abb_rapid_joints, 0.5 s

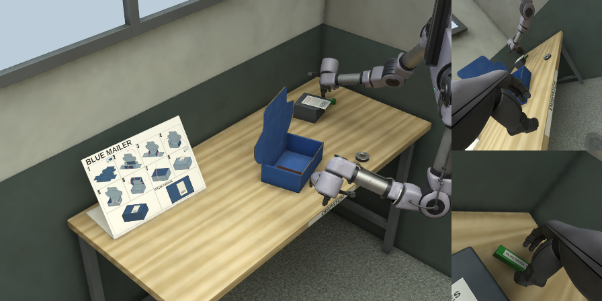R joints 17 32 49 -9 -63 85, 425 -678 52, 0 -3 -100, 0 -100 3, 53, tips 15 13 124, 24 80 126, 5 80 125, -14 81 122, -35 80 110. L joints 0 14 110 65 -94 -72, 394 174 131, 7 -24 -97, -5 97 -25, 44, tips 15 -17 124, 23 -76 126, 5 -76 125, -13 -77 121, -34 -77 110. Torso joints 595. Base. Camera 448 1797 1451, 14 -80 -58, -99 -17 -1
T_ROB_R: MoveAbsJ [17.0,31.5,49.3,-9.0,-63.1,85.0], vmax, fine, tool0;
T_ROB_R: g_MoveTo 52.6;
T_ROB_R: Set_thumb [14.9,12.6,124.5];
T_ROB_R: Set_index [23.5,80.4,125.6];
T_ROB_R: Set_middle [5.0,79.8,125.5];
T_ROB_R: Set_ring [-13.8,81.0,122.1];
T_ROB_R: Set_little [-34.9,79.7,109.6];
T_ROB_L: MoveAbsJ [0.0,13.5,110.4,64.5,-93.9,-72.0], vmax, fine, tool0;
T_ROB_L: g_MoveTo 43.6;
T_ROB_L: Set_thumb [15.3,-17.5,124.2];
T_ROB_L: Set_index [23.1,-76.2,125.5];
T_ROB_L: Set_middle [5.0,-75.9,125.1];
T_ROB_L: Set_ring [-13.4,-76.6,121.3];
T_ROB_L: Set_little [-34.3,-76.9,109.7];
Set_torso [594.8];
Set_base [0.0,0.0,0.0];

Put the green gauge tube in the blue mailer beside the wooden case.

T_ROB_R: MoveAbsJ [21.3,29.3,37.5,-12.6,-55.6,87.1], vmax, fine, tool0;
T_ROB_R: g_MoveTo 37.0;
T_ROB_R: Set_thumb [15.0,20.6,124.0];
T_ROB_R: Set_index [23.3,72.5,125.1];
T_ROB_R: Set_middle [5.0,74.2,125.5];
T_ROB_R: Set_ring [-13.7,74.3,122.1];
T_ROB_R: Set_little [-33.6,75.3,109.6];
T_ROB_L: MoveAbsJ [0.0,13.6,110.4,64.7,-93.8,-72.0], vmax, fine, tool0;
T_ROB_L: g_MoveTo 43.3;
T_ROB_L: Set_thumb [15.4,-17.5,124.2];
T_ROB_L: Set_index [23.4,-75.7,125.5];
T_ROB_L: Set_middle [5.0,-75.8,125.1];
T_ROB_L: Set_ring [-13.6,-76.6,121.3];
T_ROB_L: Set_little [-34.5,-76.8,109.8];
Set_base [0.0,0.1,0.0];
